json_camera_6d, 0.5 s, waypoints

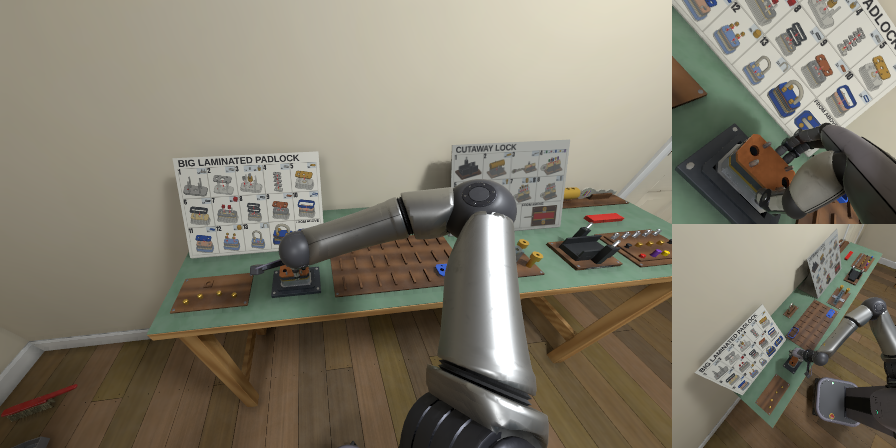R -103 118 607, -5 76 65, -12 -65 75, 41, tips 12 13 104, 20 66 105, 5 66 105, -8 36 47. Base. Head -32 40. Camera 542, 0 -77 -64
{"arm": {"position": [-0.103, 0.118, 0.607], "rotation": [-0.992, 0.038, -0.124, -0.119, -0.651, 0.750], "gripper": 0.041, "thumb": [0.012, 0.013, 0.104], "index": [0.020, 0.066, 0.105], "middle": [0.005, 0.066, 0.105], "ring": [-0.008, 0.036, 0.047]}, "base": [0.000, 0.000, 0.000], "head": [-0.559, 0.697]}

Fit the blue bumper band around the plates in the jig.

{"arm": {"position": [-0.104, 0.118, 0.607], "rotation": [-0.992, 0.038, -0.124, -0.119, -0.651, 0.750], "gripper": 0.048, "thumb": [0.012, 0.009, 0.104], "index": [0.020, 0.069, 0.105], "middle": [0.005, 0.070, 0.105], "ring": [-0.008, 0.034, 0.054]}, "base": [0.000, 0.000, 0.000], "head": [-0.556, 0.697]}
